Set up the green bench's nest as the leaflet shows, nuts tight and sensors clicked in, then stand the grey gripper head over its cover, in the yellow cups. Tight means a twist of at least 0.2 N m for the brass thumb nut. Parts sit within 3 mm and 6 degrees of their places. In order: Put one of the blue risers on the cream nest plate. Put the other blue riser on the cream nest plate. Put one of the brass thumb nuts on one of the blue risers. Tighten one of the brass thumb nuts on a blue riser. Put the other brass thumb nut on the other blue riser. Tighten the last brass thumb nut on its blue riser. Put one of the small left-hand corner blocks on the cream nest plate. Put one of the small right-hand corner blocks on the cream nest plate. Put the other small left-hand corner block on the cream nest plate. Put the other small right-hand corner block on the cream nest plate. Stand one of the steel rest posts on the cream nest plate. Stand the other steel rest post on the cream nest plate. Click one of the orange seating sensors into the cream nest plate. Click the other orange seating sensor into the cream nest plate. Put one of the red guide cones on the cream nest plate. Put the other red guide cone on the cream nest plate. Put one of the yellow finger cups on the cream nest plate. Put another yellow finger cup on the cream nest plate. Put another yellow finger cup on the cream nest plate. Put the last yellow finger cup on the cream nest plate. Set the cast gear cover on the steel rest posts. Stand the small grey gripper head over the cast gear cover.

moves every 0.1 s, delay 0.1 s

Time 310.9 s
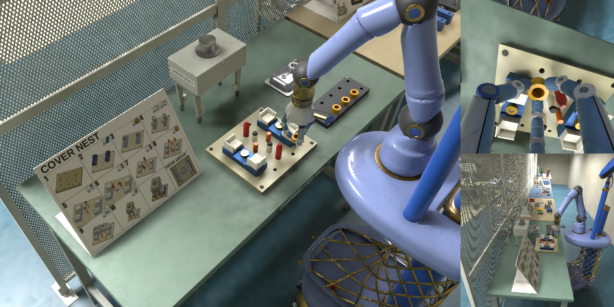C550 R546765489501600501418501443022t500482645i517510645m483510646e598638476

R499522497
R500511500
Ri475489486
hold
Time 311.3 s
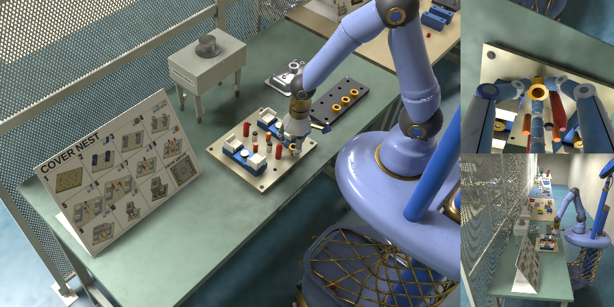C550 R545773488500600500420500440022t500482645i517510645m483510646e590642479

hold
R501501500501500502500
R502503500501500503500
R502504500
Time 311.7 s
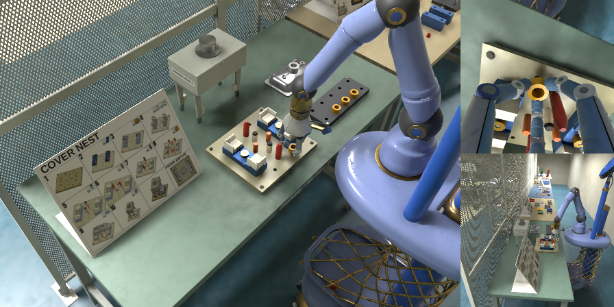C550 R545773488499600500420500440022t500482645i517510645m483510646e590642478

R501505500
R500506500
R500506500
R500507500
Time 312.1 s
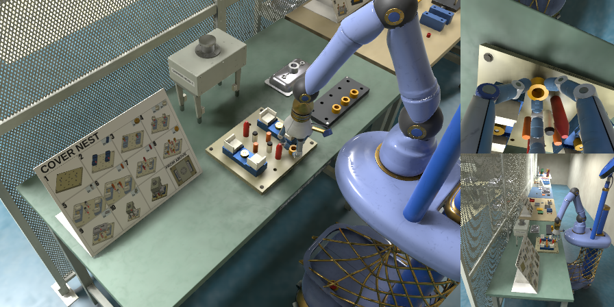C550 R546775488497600501420499440022t500482645i517510645m483510646e589642479

R500507500
R500504500
Ri476489486m525485483
R500501500
hold
